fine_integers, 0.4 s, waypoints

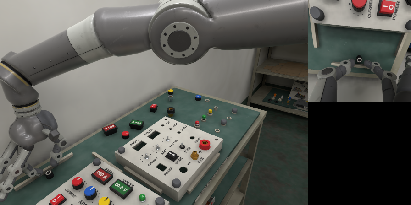R 730 390 63, -1 5 -100, -10 99 5, 24, tips 0 -25 176, 30 125 157, 0 23 178, -30 125 157. Base. Camera 179 510 501, 60 -65 -48, -75 -66 -5
73034,39018,6328,1599,-31331,-782,2413,0,-2491,17583,3034,12483,15667,0,2252,17782,-3034,12474,15683,0,0,0

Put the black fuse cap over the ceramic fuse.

73090,38984,4368,1505,-31362,-818,2439,0,-2400,17581,3034,12490,15659,0,2228,17799,-3034,12482,15674,3,0,-2
